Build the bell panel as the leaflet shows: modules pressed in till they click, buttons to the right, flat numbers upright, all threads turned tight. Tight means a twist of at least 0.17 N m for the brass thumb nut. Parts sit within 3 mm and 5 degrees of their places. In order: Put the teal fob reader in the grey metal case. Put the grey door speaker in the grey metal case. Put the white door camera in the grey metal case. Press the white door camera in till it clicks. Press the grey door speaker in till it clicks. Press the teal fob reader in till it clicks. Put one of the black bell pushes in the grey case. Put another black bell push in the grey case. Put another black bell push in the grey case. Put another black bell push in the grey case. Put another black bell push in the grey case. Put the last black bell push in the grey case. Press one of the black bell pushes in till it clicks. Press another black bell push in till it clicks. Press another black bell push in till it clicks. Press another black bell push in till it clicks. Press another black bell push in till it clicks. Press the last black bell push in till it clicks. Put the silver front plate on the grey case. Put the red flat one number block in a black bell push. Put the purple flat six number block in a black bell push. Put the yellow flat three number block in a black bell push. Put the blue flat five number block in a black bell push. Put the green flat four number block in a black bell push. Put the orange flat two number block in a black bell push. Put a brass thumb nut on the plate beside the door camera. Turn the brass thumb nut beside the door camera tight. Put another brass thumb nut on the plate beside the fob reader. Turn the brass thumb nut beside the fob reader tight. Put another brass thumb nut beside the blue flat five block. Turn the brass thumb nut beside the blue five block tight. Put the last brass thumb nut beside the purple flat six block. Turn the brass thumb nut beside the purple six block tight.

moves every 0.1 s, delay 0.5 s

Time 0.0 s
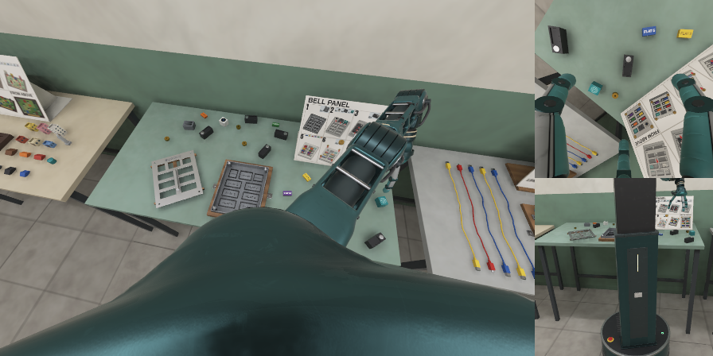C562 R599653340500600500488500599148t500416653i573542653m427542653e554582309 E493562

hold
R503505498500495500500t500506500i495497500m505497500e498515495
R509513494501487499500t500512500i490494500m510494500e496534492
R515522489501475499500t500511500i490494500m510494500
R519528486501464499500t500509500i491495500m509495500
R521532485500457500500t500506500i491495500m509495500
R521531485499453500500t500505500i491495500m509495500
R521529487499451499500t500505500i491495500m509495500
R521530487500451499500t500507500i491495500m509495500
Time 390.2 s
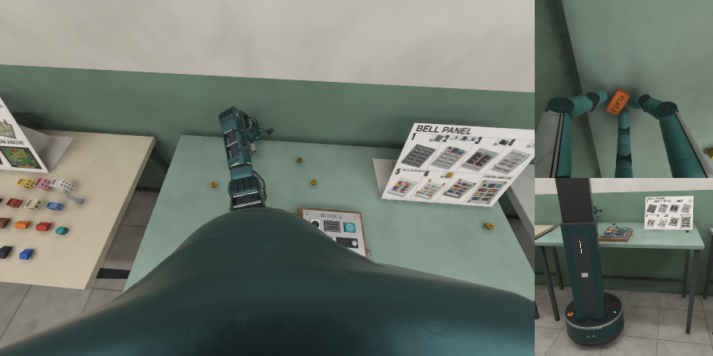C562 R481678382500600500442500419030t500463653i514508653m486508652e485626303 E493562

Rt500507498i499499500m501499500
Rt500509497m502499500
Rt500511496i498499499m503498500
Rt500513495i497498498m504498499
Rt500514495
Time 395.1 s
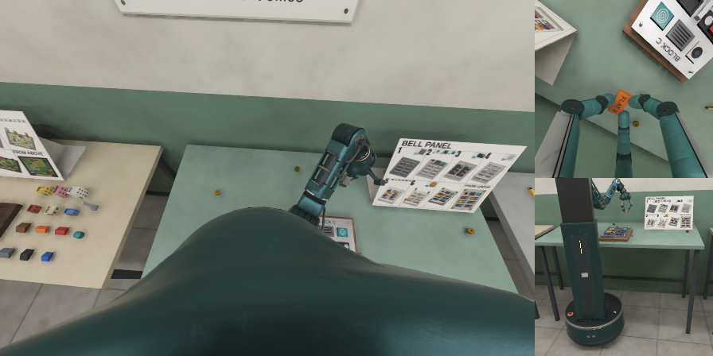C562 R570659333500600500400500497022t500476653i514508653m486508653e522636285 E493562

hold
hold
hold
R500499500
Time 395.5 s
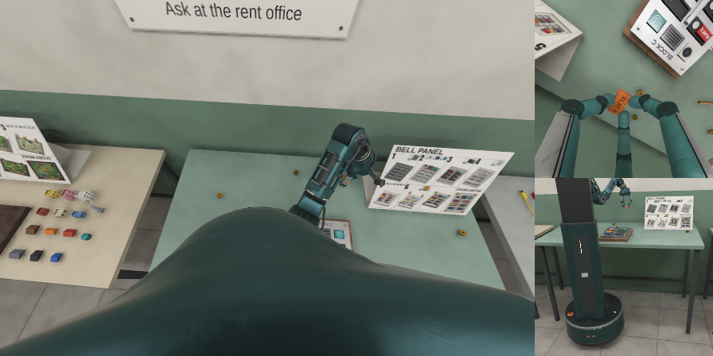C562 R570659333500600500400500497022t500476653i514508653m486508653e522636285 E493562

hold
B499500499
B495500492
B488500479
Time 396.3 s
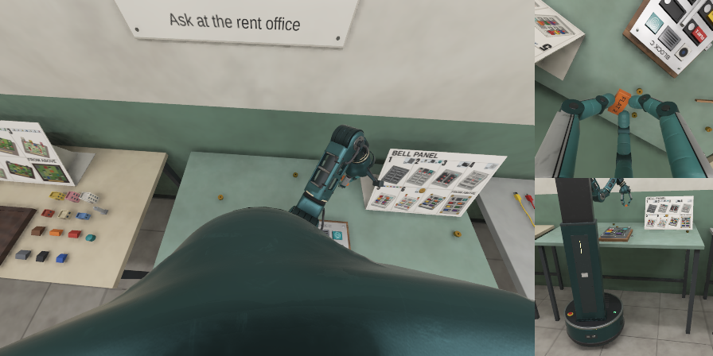C562 R570661333500600500400500497022t500476653i514508653m486508653e522636284 E493562

R501499497 B457503425
B455503423
B454503421
B456503424
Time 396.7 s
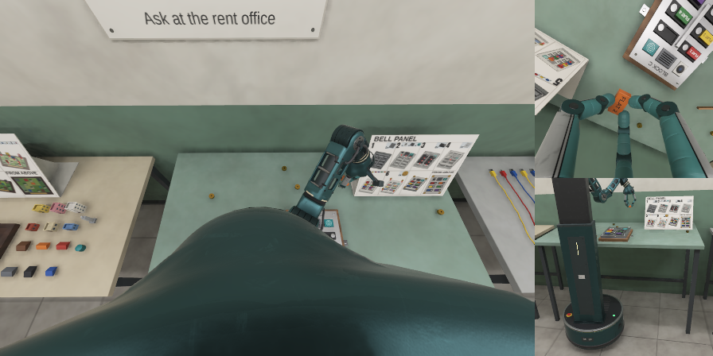C562 R570661333500600500400500497022t500476653i514508653m486508653e521636285 E493562

B458503428
B463503436
B468502446
R498500502 B475501459
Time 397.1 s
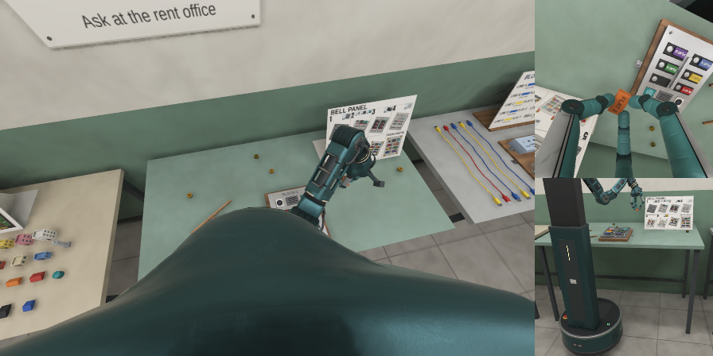C562 R570660333500600500400500497022t500476653i514508653m486508653e520636287 E493562

B483501473
R498500503 B492501486
R498501504 B498501499
R498501504 B502501510
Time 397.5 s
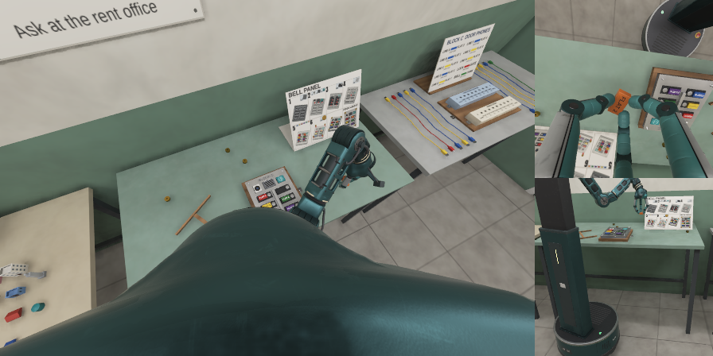C562 R570660333500600501400500497022t500476653i514508653m486508653e520636287 E493562

B503501519
B503501527
B504501535
R499499499 B505501544
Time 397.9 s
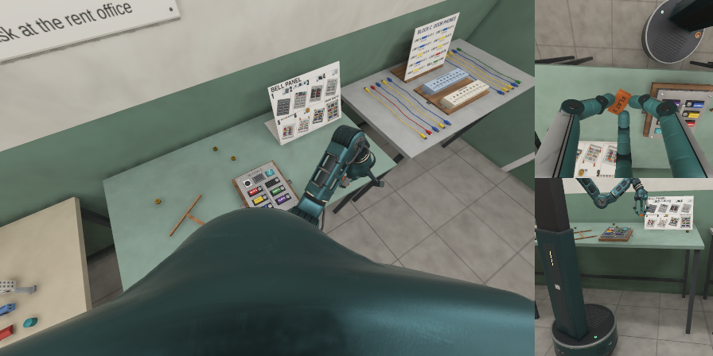C562 R570660333500600501400500497022t500476653i514508653m486508653e522636285 E493562

B506501551
B507501558
B508501564
R499500501 B508501569
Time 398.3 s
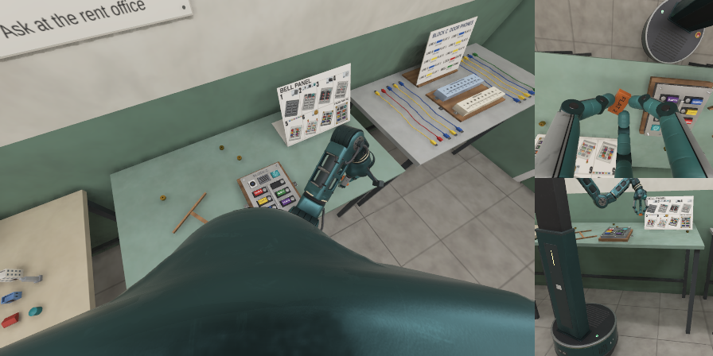C562 R570660333500600500400500497022t500476653i514508653m486508653e523636283 E493562

R499500500500499500500 B508501574
B509501579
B509501582
B510501584
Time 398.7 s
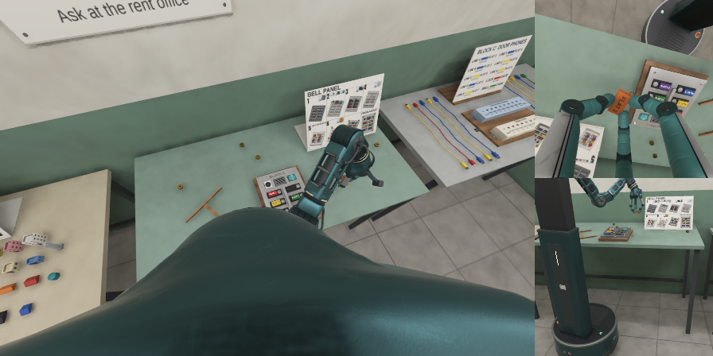C562 R570660333500600500400500497022t500476653i514508653m486508653e523636283 E493562

R499500501 B510502586
B510502587
B509502585
B509502583
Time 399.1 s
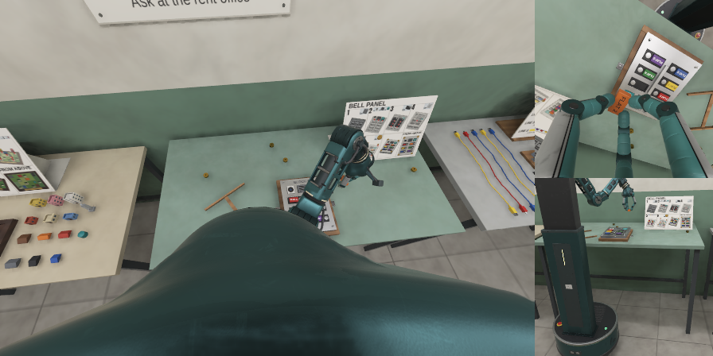C562 R570660333500600500400500496022t500476653i514508653m486508653e523636283 E493562

B509502581
B509502579
B508502574
B508502569
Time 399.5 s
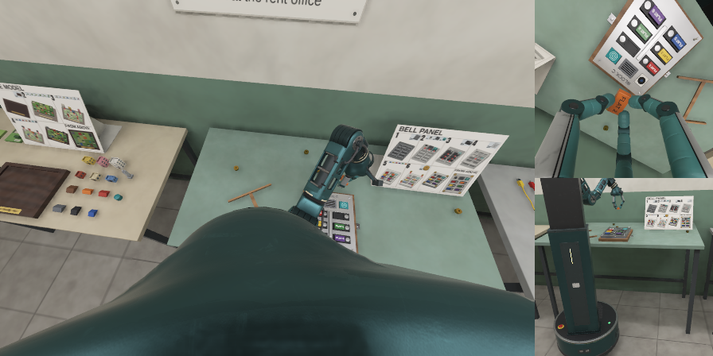C562 R569661333500600500400500496022t500476653i514508653m486508653e523636283 E493562

B507502564
B506502558
R501499499 B505502551
B504502544
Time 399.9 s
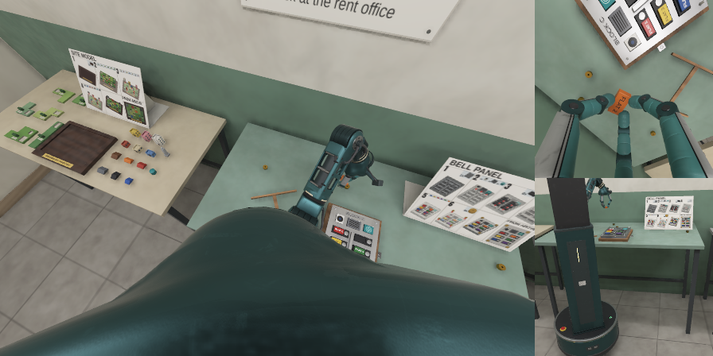C562 R570660333500600500400500496022t500476653i514508653m486508653e523636283 E493562

R501500499 B503501536
B502501527
B502501519
R501500499500501500500 B501501511
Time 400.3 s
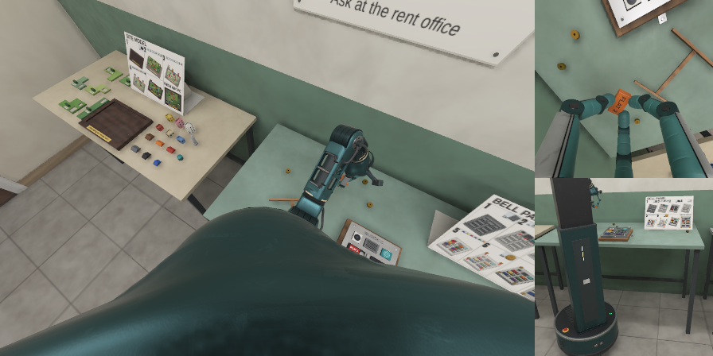C562 R570660333500600500400500496022t500476653i514508653m486508653e523636283 E493562

hold
hold
R501500498 B500500500
R504503491500504500500
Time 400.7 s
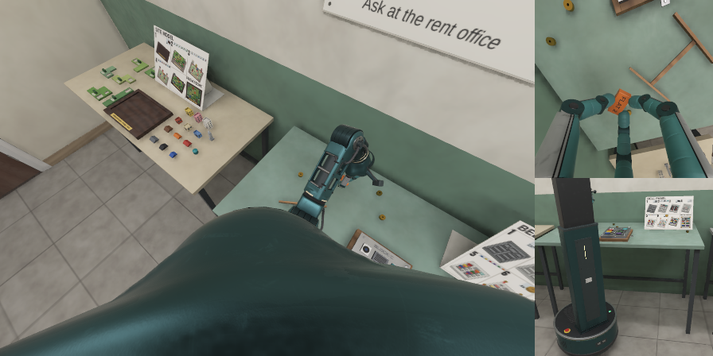C562 R570660333500600500400500496022t500476653i514508653m486508653e522636284 E493562

R509507482500509500500
R516512468500517500500
R521516458500525500500
R523518452500532500500
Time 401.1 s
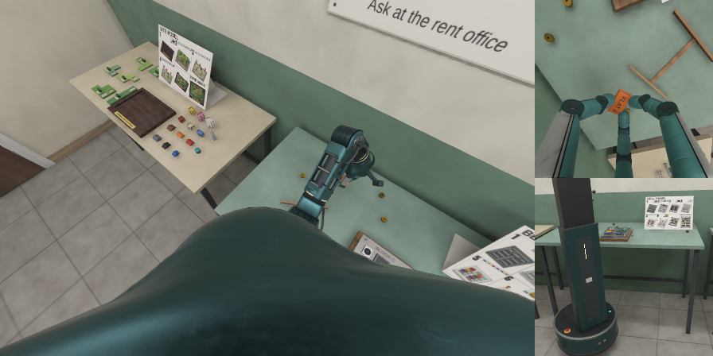C562 R570660333500600500400500497022t500476653i514508653m486508653e522636284 E493562

R523518451500536500500
R523518452500538500500
R523517453500538500500
R523518454500538499500
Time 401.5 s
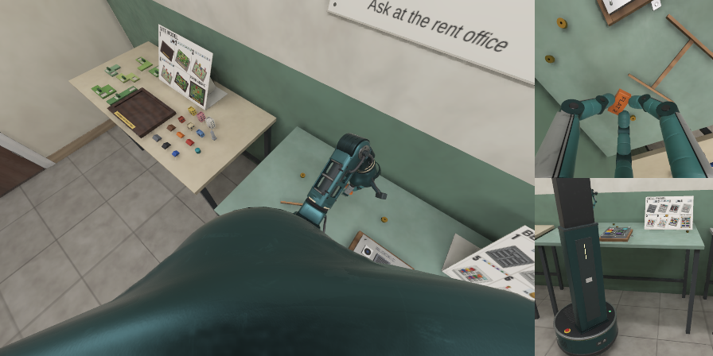C562 R575664323500600500401500514022t500476653i514508653m486508653e523638280 E493562

R523519453500538498500
R525520453500536498500
R526521453501533498500
R526521453501532499500
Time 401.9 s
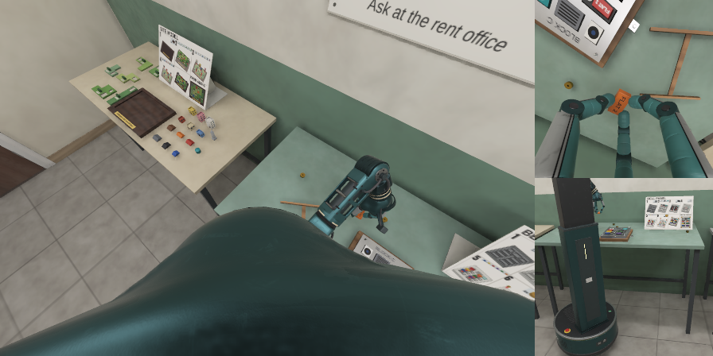C562 R584672304500600501421499561022t500476653i514508653m486508653e525640273 E493562

R526521452500531500500
R525520453500532501500
R523519455500532502500
R519517461500534503500
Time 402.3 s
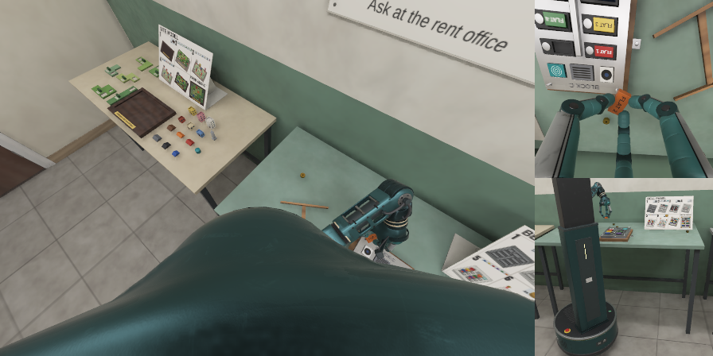C562 R594680284502600502463499593022t500476653i514508653m486508653e531639267 E493562

R514516469500535502500
R507514480499535501500
R501511489498532501500
R499506496498520500500
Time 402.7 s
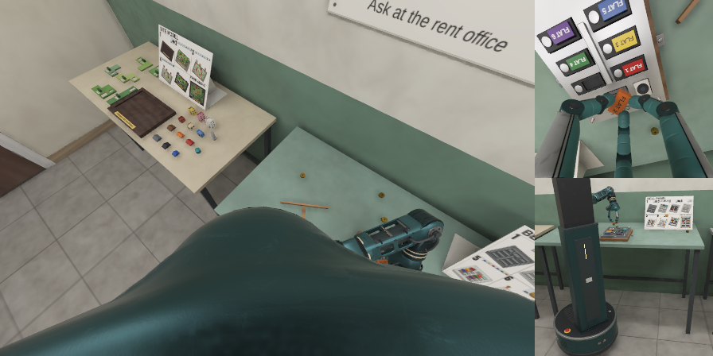C562 R605689264503600502508498600022t500476653i514508653m486508653e541636261 E493562

R499502499499508500500
hold
hold
hold
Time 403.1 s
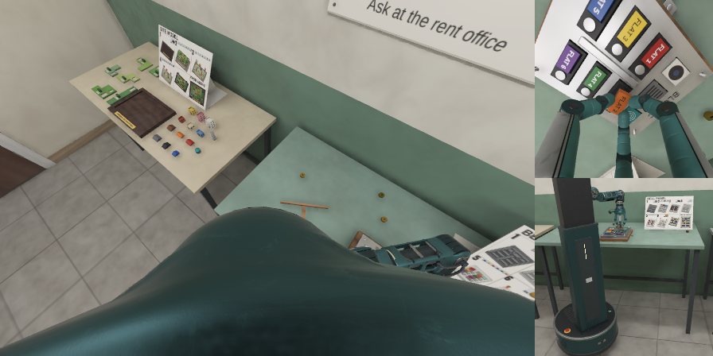C562 R609695253500600501555499584022t500476653i514508653m486508653e554627257 E493562

hold
hold
R501504500500499499500
R502509500500499498500
R502510500
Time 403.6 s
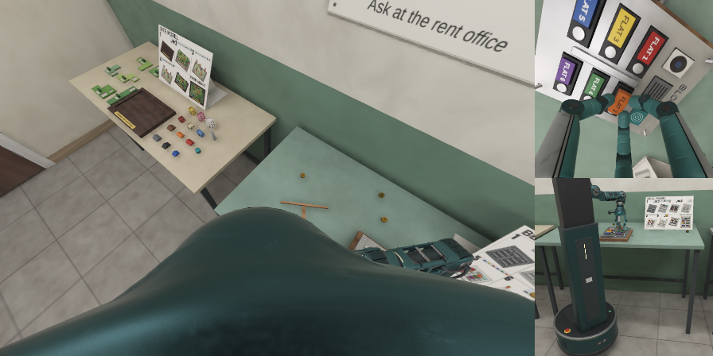C562 R610696252500600500565500576022t500476653i514508653m486508653e557624256 E493562

R501508500500500499500
R501507500
R500506500
R500503500
hold
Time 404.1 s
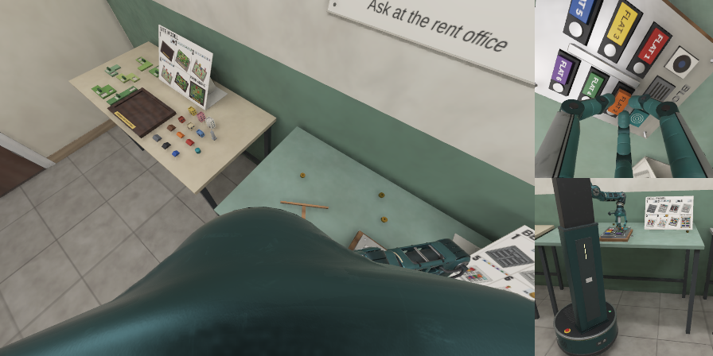C562 R610699252501600500564499577022t500476653i514508653m486508653e557624256 E493562

Rt500501499i499499500m501500499
Rt500502499i498499500m501499498
Rt500504498m502499497
Rt500507497i497498499m502499497
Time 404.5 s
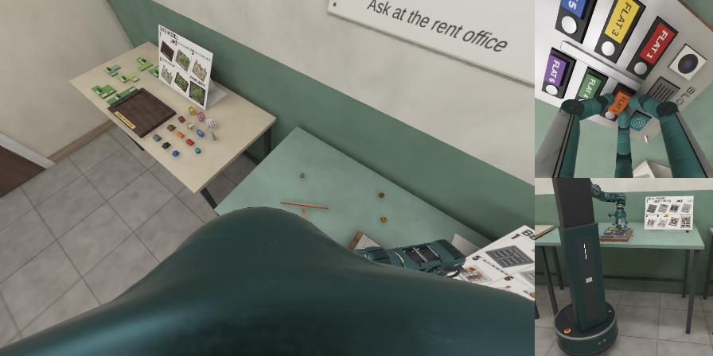C562 R610701252502600500564499577022t500476653i515508653m486508653e558623256 E493562

Rt500509496
Rt500510496m503498499
Rt500489500i502501500m498501502
Rt500482499i504502499m498501503
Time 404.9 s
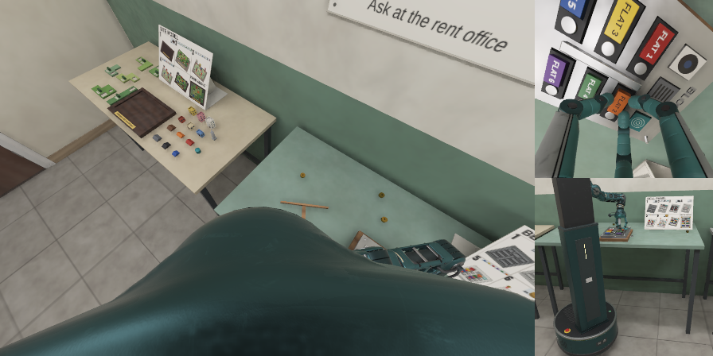C562 R610702252502600500564499577023t500474653i514508653m486508652e558623256 E493562

Rt500482499i505503499m497502503
Rt500492500m499501501
Rt500503501i500500501
Rt500507502i498499501m498501499
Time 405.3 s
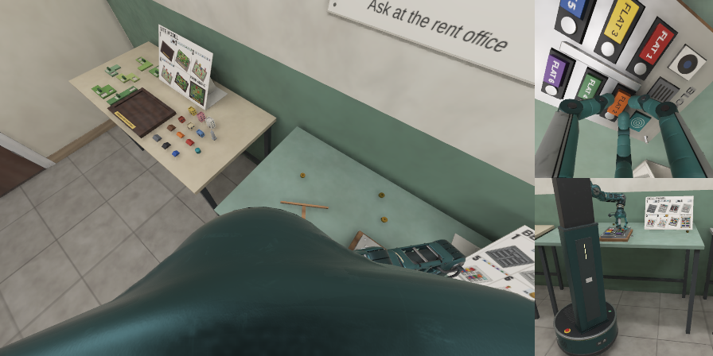C562 R610702252502600500564499577022t500475652i514508653m486508651e558623256 E493562

hold
Ri497498500m499501498
Ri496498500m501500500
Ri495497499
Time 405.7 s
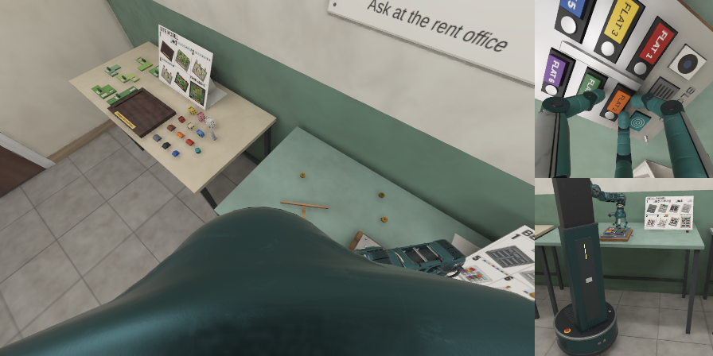C562 R610701252502600500564499577036t500460651i518511652m485509653e558623256 E493562

Ri495497499
hold
Ri498499499
Ri500500499
R501499499i502501499
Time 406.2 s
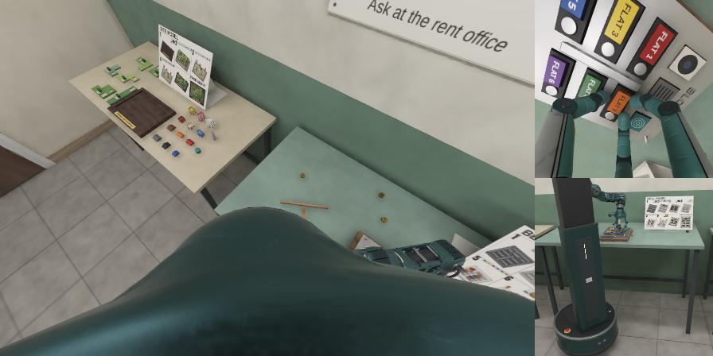C562 R610701252502600500564499577030t500467653i515509653m484510652e558623256 E493562

R501496500i504502499
R500493500i504502500
R499491501i502501501
R500490500i499500501
R500490500
R500494500
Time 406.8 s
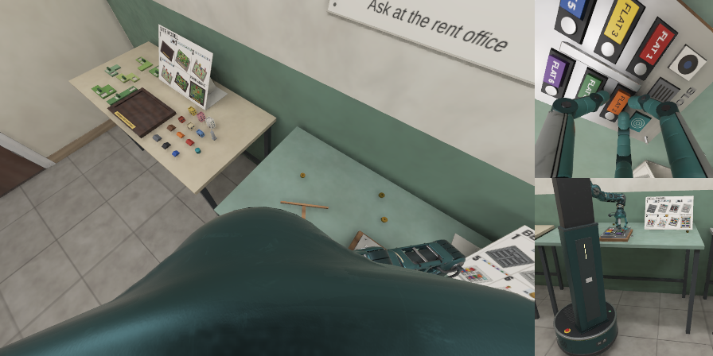C562 R610702252502600500564499577029t500467653i514508652m484509652e558623256 E493562

hold
hold
R495501510501490500500t500506499i508504500m492505500
R490501522501478500500
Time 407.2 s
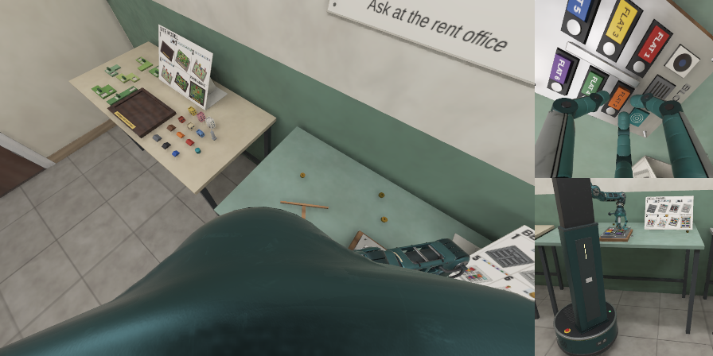C562 R610698252502600500564499577031t500467653i517510652m484509652e557624256 E493562

R481501535500469499500
R476499544500465498500
R470498549500465498500
R467497550499468498500
